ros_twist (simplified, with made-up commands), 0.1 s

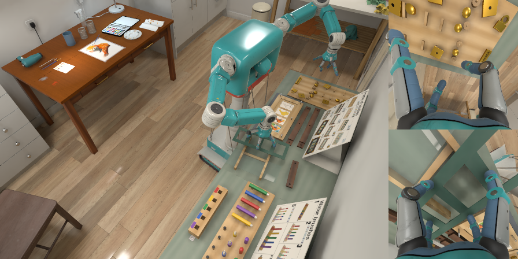R 363 -311 72, 0 0 -100, -27 96 1, 93, tips 0 -54 124, 75 0 122, 0 53 124, -75 0 122. L 359 391 160, 0 0 -100, -29 -96 0, 45, tips 0 29 123, 96 0 109, 0 -29 123, -96 0 108. Base. Camera 739 -1179 1246, -46 44 -77, 72 69 -4

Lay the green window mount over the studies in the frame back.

right_twist: {linear: {x: -0.014, y: 0.065, z: 0.001}, angular: {x: 0.00, y: 0.00, z: 0.35}}
right_gripper: {position: 0.078}
right_thumb: {thumb_x: 0.000, thumb_y: 0.000, thumb_z: 0.000}
right_index: {index_x: 0.000, index_y: 0.000, index_z: 0.000}
right_middle: {middle_x: 0.000, middle_y: 0.000, middle_z: 0.000}
right_ring: {ring_x: 0.000, ring_y: 0.000, ring_z: 0.000}
left_twist: {linear: {x: 0.000, y: 0.000, z: 0.000}, angular: {x: 0.00, y: 0.00, z: 0.00}}
left_gripper: {position: 0.045}
left_thumb: {thumb_x: 0.000, thumb_y: 0.000, thumb_z: 0.000}
left_index: {index_x: 0.000, index_y: 0.000, index_z: 0.000}
left_middle: {middle_x: 0.000, middle_y: 0.000, middle_z: 0.000}
left_ring: {ring_x: 0.000, ring_y: 0.000, ring_z: 0.000}
cmd_vel: {linear: {x: 0.000, y: 0.000}, angular: {z: 0.00}}
